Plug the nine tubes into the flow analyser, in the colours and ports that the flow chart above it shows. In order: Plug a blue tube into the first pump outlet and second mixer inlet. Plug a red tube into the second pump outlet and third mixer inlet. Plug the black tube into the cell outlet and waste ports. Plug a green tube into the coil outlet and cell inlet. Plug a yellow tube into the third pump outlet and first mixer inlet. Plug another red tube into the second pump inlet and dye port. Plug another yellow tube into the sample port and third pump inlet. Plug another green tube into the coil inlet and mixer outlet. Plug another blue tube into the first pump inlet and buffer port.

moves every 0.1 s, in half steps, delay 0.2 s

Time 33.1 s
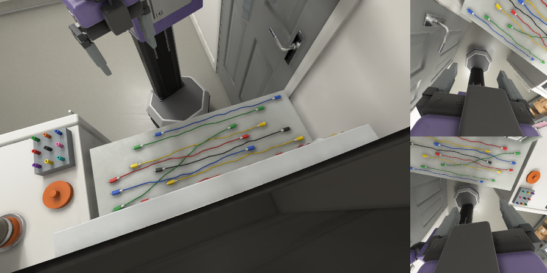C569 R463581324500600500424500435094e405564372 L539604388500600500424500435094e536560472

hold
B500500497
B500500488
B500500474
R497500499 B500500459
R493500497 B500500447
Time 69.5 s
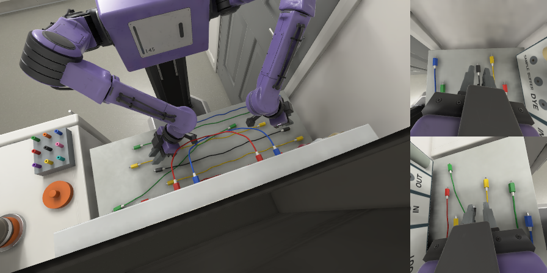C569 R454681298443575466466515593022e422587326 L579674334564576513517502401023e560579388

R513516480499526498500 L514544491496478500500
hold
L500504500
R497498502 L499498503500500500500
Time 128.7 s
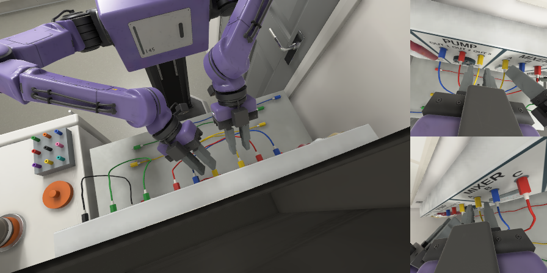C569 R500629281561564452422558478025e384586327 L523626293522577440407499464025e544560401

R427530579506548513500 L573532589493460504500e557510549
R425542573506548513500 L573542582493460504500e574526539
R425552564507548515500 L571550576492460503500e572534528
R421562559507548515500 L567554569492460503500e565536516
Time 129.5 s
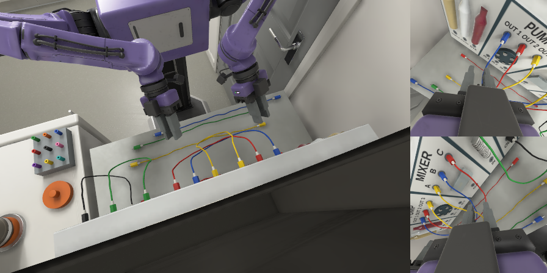C569 R474642305521572434416547526022e385573336 L545639320545573448432490427022e561566413

R411598516506548513500 L552588531492458503500
R410602507506548513500 L553592524492458503500
R410604495507546512500 L552600515492458503500
R411602478507546512500 L548604505492456505500
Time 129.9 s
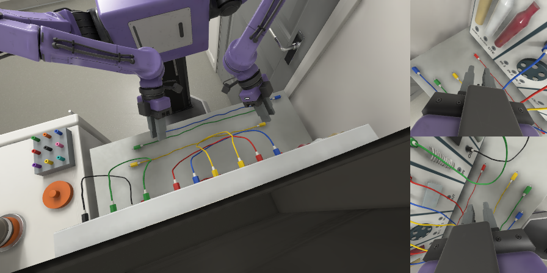C569 R460657309496575434423540550022e391574334 L554653326555572457452485413022e563568407

R419596459506544513500 L547602492490454504500
R434582437505542511500 L542592481490454504500
R457562416505538511500 L537574469490454504500
R475540397504536510500 L531554459492454505500
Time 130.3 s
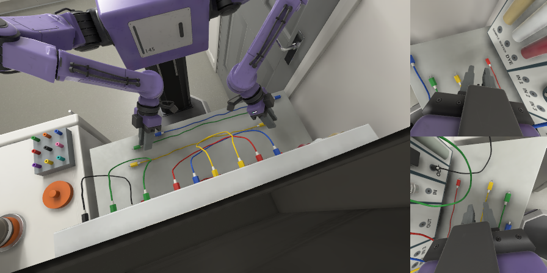C569 R445675305474576441437533570022e395580328 L563670327563571469477479405022e562576394

R497520383504534510500 L526534451492454505500
R514506376503532508500 L521520447492456505500
R525500375504530507500 L520512445490458504500
R529502385503526505500 L516512447490460504500
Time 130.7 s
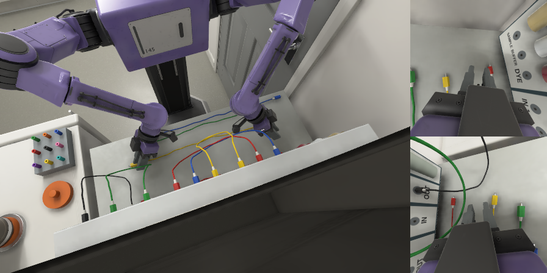C569 R441682287457576451452528583022e402587323 L568680320568572484505474403022e560585382

R527508405503524505500 L514516451492466503500
R523512431500518504500 L510518460495474503500
R516508462 L506512475497486502500
R509502485500504500500
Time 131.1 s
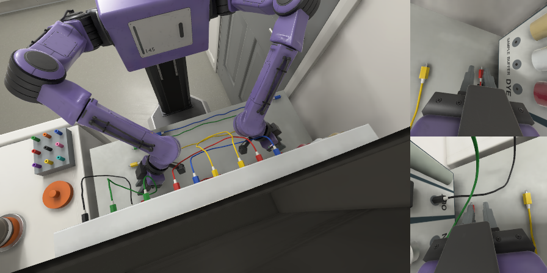C569 R445683268447575460466524591022e413595320 L571682311569573497527470408022e556592375

R502498496
hold
L500500500
hold
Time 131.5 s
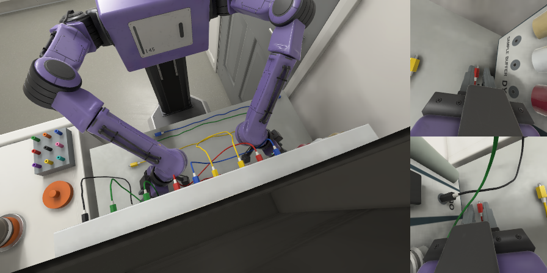C569 R447683265445575462469524592022e415597320 L572683309568573499531469410022e556594374

hold
hold
hold
R499518498498502501500 L498516497499498498500
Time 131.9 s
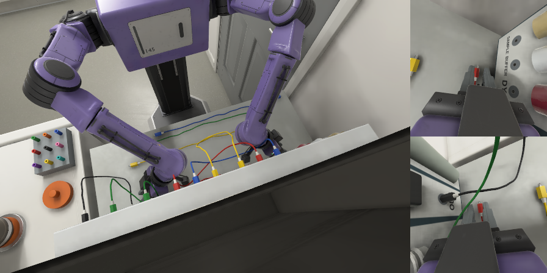C569 R447683265445575462468524592022e415597320 L572684309568573499531469410022e556594374

R500534493498504501500 L497530492499496498500
R501544490 L500540488
R501538490 L503538489
R500528493 L504528491
R501518497 L502518496
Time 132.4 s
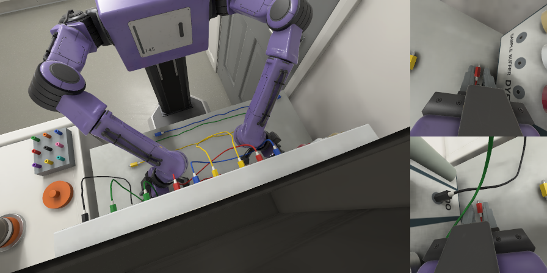C569 R447689264444574463470524592022e417601319 L572688307569573500532469411022e555598371

hold
hold
hold
R500502500500500500487 L500502500500500500488
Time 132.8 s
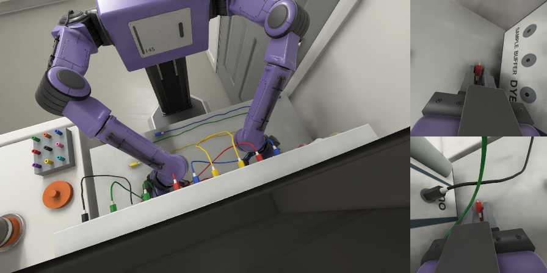C569 R447691263444574462470524592022e418603318 L572691306569573499532469411022e554600370

hold
hold
R500504500 L500504500501500502496
hold
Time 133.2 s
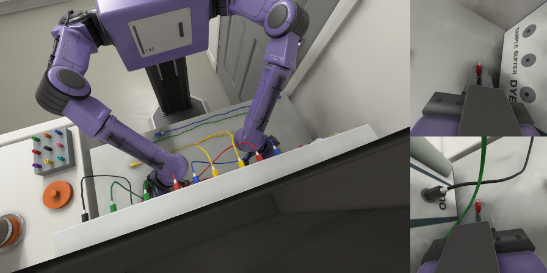C569 R447691263444574462470525592013e418603318 L572691306569572499532468411013e554600370

R500504500502500499496
hold
hold
R497480511500496500500 L496484512503504501500
R494460528500492500490 L492464524504510500490
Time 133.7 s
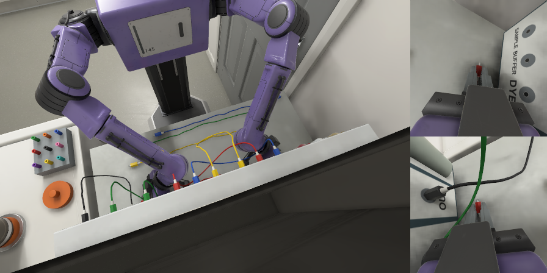C569 R447691263445574462470525592012e418603318 L572691306569573499532468411013e554600370

R488444560500484500500e452436514 L487452546508518497500
R483448593501478502500e442434517 L479456565507522496500
R481460620501474502500e443434522 L477474580508526495500
R483470631501472502500 L477488583508526495500
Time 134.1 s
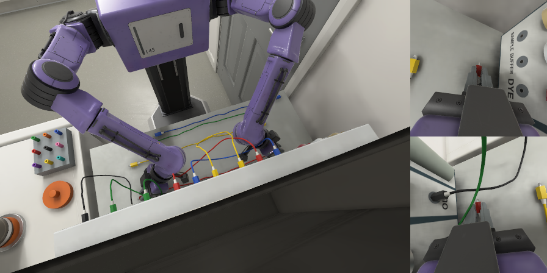C569 R446684271448574458463525589012e411594320 L570685312569572496524471407012e557592375

R490474634501472502500 L478498582511526495500
R497474634501470502500 L480502581511526495500
R509470634501468502500 L483504582511528495500
R518464633501466502500 L486504580511528495500
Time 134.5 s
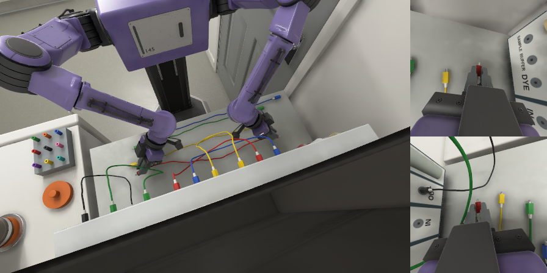C569 R443679293456574449447525581012e404584325 L566683326570570488508476403012e559584382

R537454626501462502500 L490502575510528496500
R552444616501460502500 L497502566510528496500
R571436602501456502500 L504500554511530495500
R584430589501454502500 L506496543510530494500
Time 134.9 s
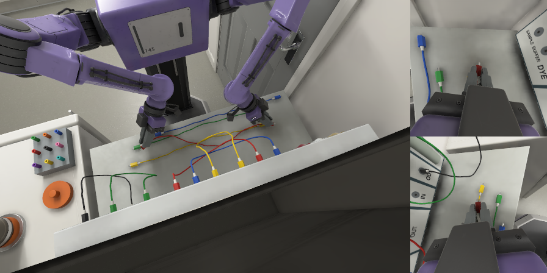C569 R448672315467574441431524568012e405576330 L564684339569570480491481402012e561579388

R598428573503452501500 L511494529510532494500e510482534
R608428559503450501500 L512492516511532495500
R615432543503450501500 L515490502513534494500
R621438530501450502500 L515488490513536494500
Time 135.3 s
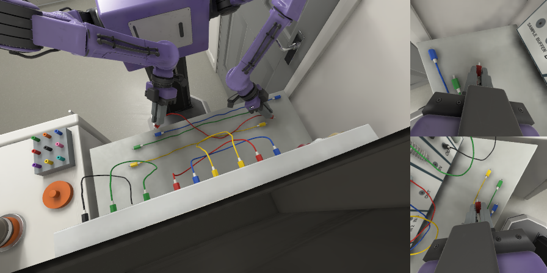C569 R463660329484574435415523547012e410570337 L566683345567569472472488405012e562576394

R624444516500450500500 L515488479512538493500
R625450504500450500500 L515486467513538494500
R629456487500450500500 L512482455515542493500
R633466471500450500500 L508480445515544493500
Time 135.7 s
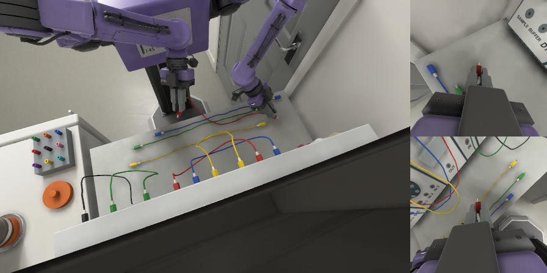C569 R484650333503574433405522520012e415568340 L568681343562569463451496413012e563573399

R632476450502454499500 L503478437515546493500
R627488432502458499500 L497476431514544491500
R615498413502466499500 L492472427514542491500
R605510401500472500500 L485472424513540494500
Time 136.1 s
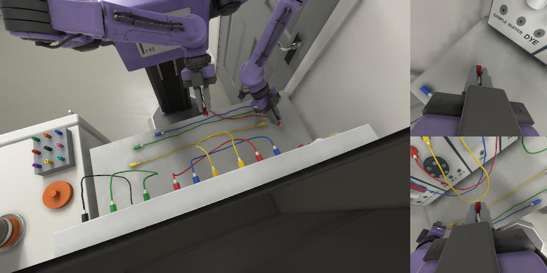C569 R506645327520575437402521494012e421571338 L569677333554570454431506428012e562570402

R595522393499476498500 L484472425513538494500
R587532391499480498500 L481474425511536495500e485496488
R579546389499482498500 L483474424510536494500e485498484
R569560392499484498500 L483476421511534495500e484502479
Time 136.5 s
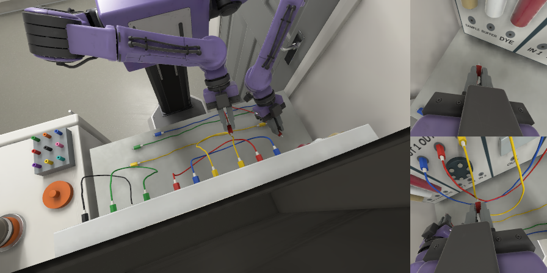C569 R523648310529575441404521480012e428580333 L567673320545572448416514447012e559569400

R556576405499484498500 L491480423511530495500
R544586423499486498500 L496486427508524497500
R527586450500490500500 L502490440505518497500
R514576470500494500500 L506496456
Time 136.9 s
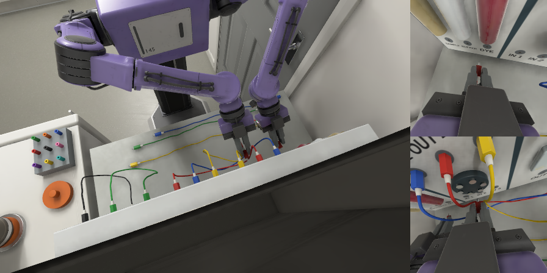C569 R534659294535575444407521471012e434593328 L565669307537575445409519464012e556569396

R506550487 L507496477
hold
L502498499
hold
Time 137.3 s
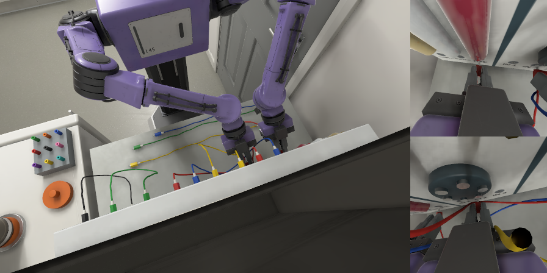C569 R536669290536575445408521469012e437600327 L566669301536575444407521468012e555571393

hold
R500502500
hold
hold
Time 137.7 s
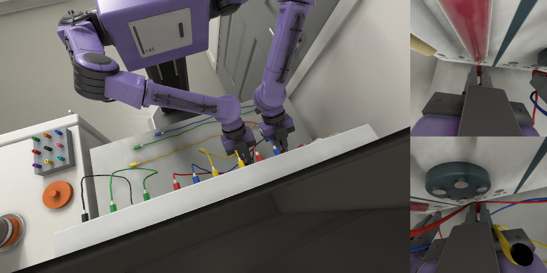C569 R536669290536575445407521469012e437600327 L566669301536575444407521468012e555571393

L498500501
hold
hold
hold
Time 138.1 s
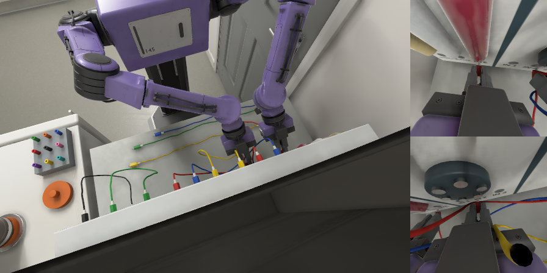C569 R536669290536575445407521469012e437600327 L566669301536575444407520468012e555571393

L502498496501502502500
L504498491503502501500
L505498485
L506500480
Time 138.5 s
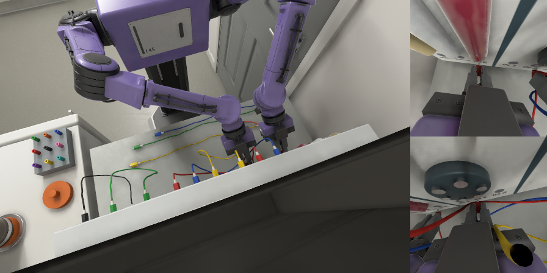C569 R536669290536575445407521469012e437600327 L566669300535575444407520469012e555571393

L509498473497500499500
L511500469496502498500
L513500461493502497500
R502502496 L518500453491502496500
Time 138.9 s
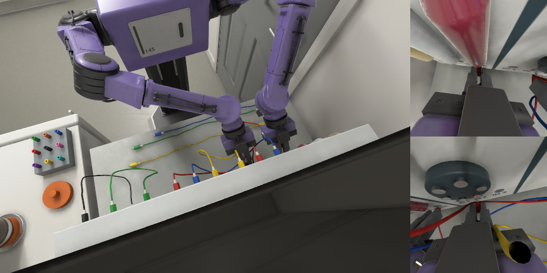C569 R535669290536575445408521469012e437600327 L567669298535576445407520469012e555572391

L516500454
L516500462
L514500463493502497500
hold
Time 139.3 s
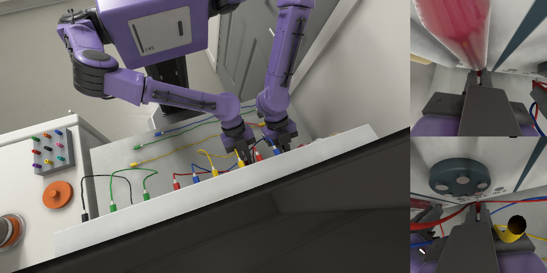C569 R535668291536575444408521468012e437600327 L568669297535575444407520469012e555574389

hold
R503508489
hold
R503506489 L513500464
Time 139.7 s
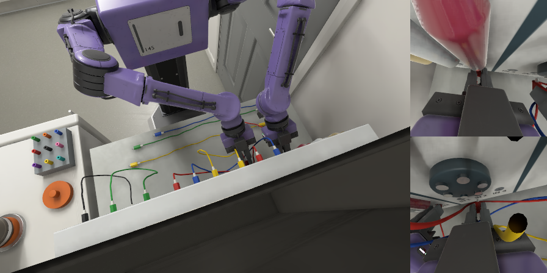C569 R535668291536575444408521468012e437600327 L568669297535576445407520469012e554573389

R503492493 L508500479494502499500
R501474497 L503500493497500499500
R498458501 L500498500500500500500
R495448508 L498498504
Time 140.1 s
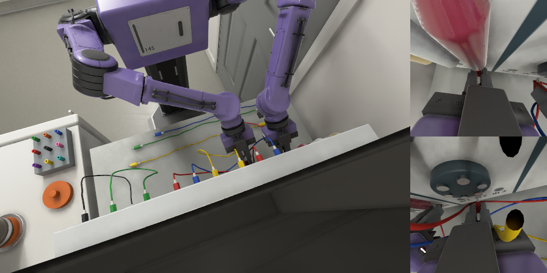C569 R535666291536575444407521469012e436598327 L568669297535576445407520469012e555573390

R494438513 L498498504
R495440515 L498498504500500500500
R497474511
R501516502
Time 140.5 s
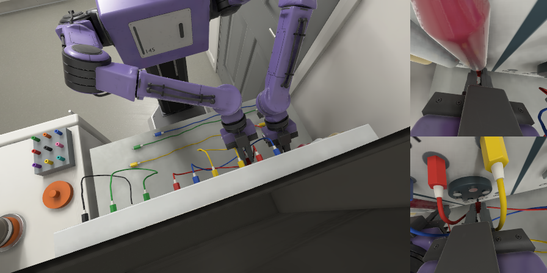C569 R534657292536575445407522469012e434593328 L568669297535576445407520469012e554572390

R503546493
R504550488 L499498506
R503544486
R503540486 L499498506
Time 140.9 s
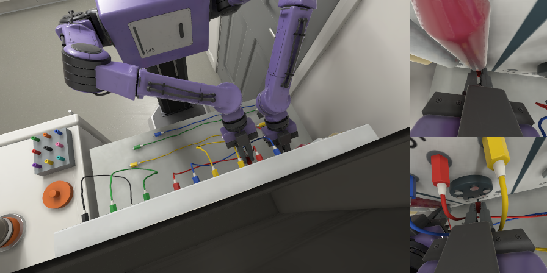C569 R535661291536575445407521469012e435595328 L568669297535576445407520469012e555572391

R501536487
R500532493
R499522498
L499498506
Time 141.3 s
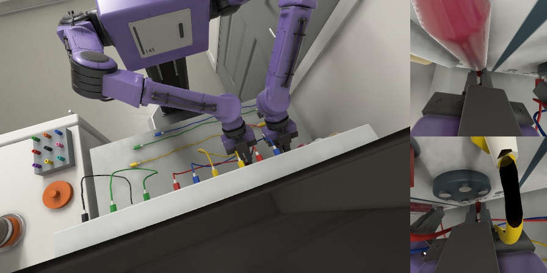C569 R535668289536575445407521469012e436599327 L568669297535576445407520469012e555572391

hold
R501498502
hold
hold
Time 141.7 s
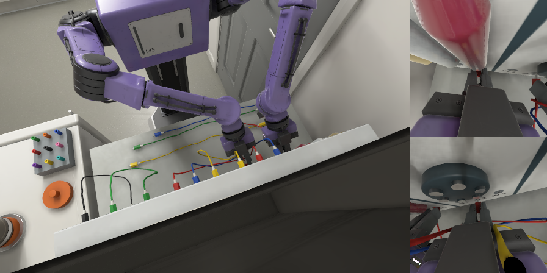C569 R535670289536575445407521469012e437600327 L568669297535576445407520469012e555572391

hold
hold
R498496504
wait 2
R499498503
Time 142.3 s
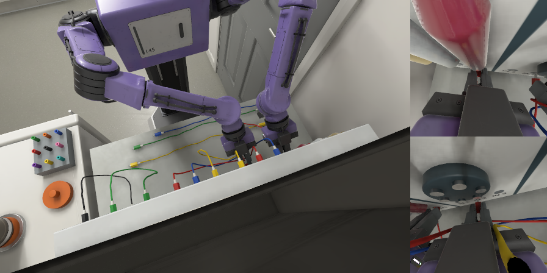C569 R535669289536575445407521469012e437600327 L568669297535576445407520469012e555572391

hold
hold
L499498503500500500500
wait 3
R500500500 L498498504500500500513
R502500499 L499498506
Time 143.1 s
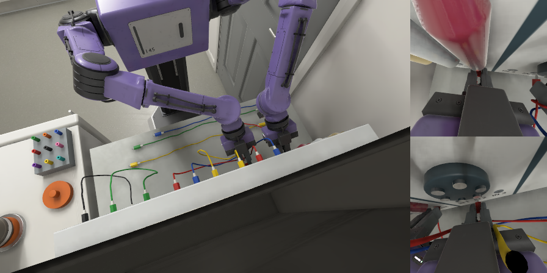C569 R535669289536575445407521469012e437600327 L568669297535576445407520469012e555572391

R504500491
R504500483500502500500
R506500472497502499500 L498500501
R508502464494502499500 L497498502
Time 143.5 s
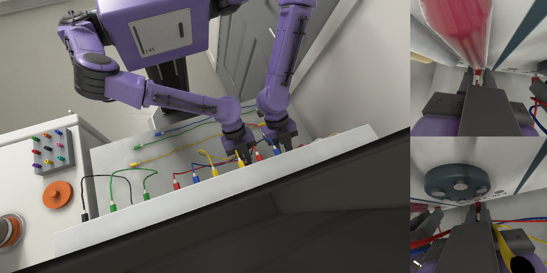C569 R536669288536575445407521469012e437600327 L567668297535576445407520469025e555572391

R509504454493502497500 L493490511
R509504447492504495500 L488480522
R509504447 L486474530
R506504454492504498500 L484470531
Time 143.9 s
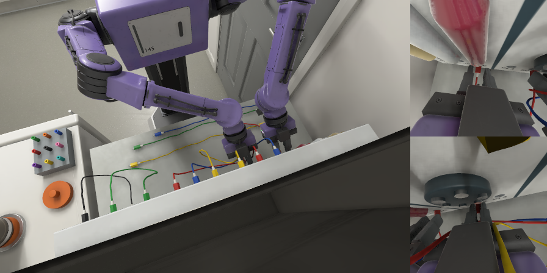C569 R536669286536575444407522469012e438602327 L566666300535575444407520469025e554570393

R507502455 L489480521
hold
R507502455
hold
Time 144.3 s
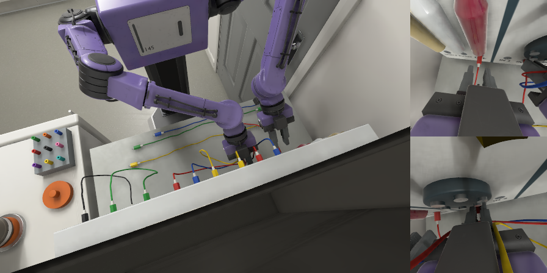C569 R536669286536575444407521469012e439603327 L563661306535575444407520469025e553566399

L504508488503500501500
hold
hold
hold
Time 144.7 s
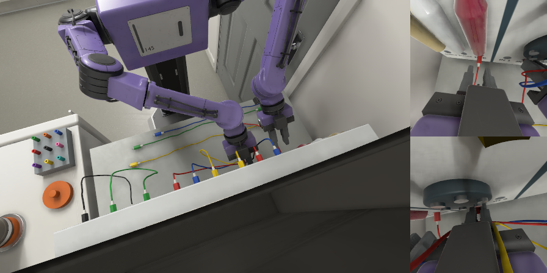C569 R537669286536575444407521469012e439603327 L563661306535576445407520469025e553566399

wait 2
L504510488
L505512485
L505512482
L506512480
hold
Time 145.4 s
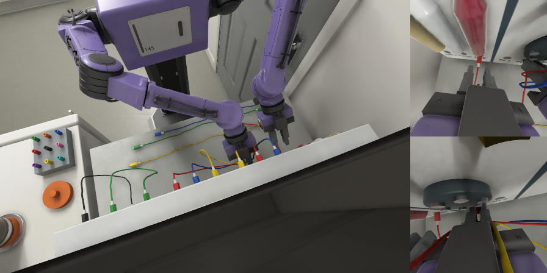C569 R537669286536575444407521469012e439603327 L563661305535576445407520469025e553567398

hold
L504508488
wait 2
R504500476496502498500
R501498494497500499500
R501498502500500500500
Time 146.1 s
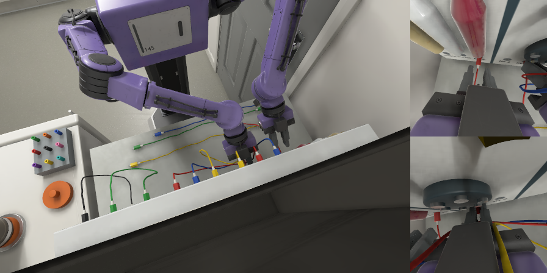C569 R537669286536575444407521469012e439603327 L563662304535576445407520469025e553567397

R500498507
hold
R499498506500500500513
hold
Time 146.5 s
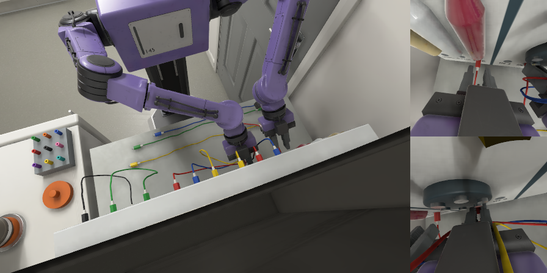C569 R537669286535575444407521469012e438601327 L564663302534576445407520469025e553567397

hold
hold
R500500500
L500500500
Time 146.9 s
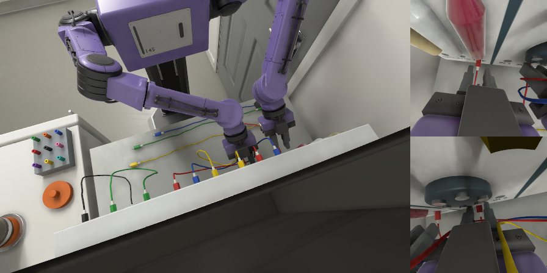C569 R536669287535575444407521469025e438601327 L564663303535576445407520469025e553567397

hold
hold
R498494504 L498498501
R489478516 L499498503500498500500
